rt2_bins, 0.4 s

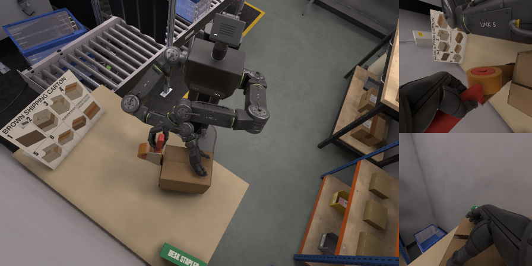R 499 91 987, 13 79 -60, 98 -2 19, 81, tips 12 -10 103, 18 90 104, 3 89 105, -10 90 102, -23 88 86. L 530 -144 1126, 70 14 -70, 12 94 31, 14, tips 21 -26 104, 16 -55 106, 4 -50 105, -9 -44 100, -23 -47 91. Base. Camera 899 -40 1972, -50 5 -87, -21 96 18

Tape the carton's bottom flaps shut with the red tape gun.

0 128 128 128 128 128 128 0 129 127 127 128 128 128 128 128 128 128 128 128 128 129 128 129 131 128 134 129 122 254 128 128 128 128 128 128 128 128 128 128 128 128 128 128 128 128 128 128
